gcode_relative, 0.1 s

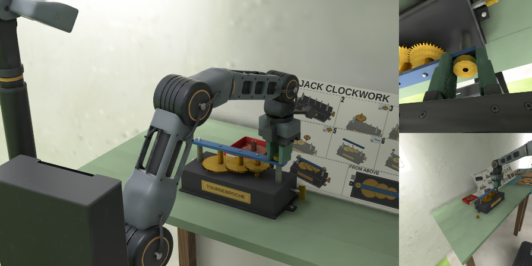R 534 -115 147, 1 0 -100, -29 -96 0, 28. Base. Camera -885 -710 893, 79 46 -41, 49 -87 -3

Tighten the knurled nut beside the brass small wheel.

G91 G1 X-0.3 Y-0.4 Z0.0 A0.3 B0.1 C-12.1 S0.0
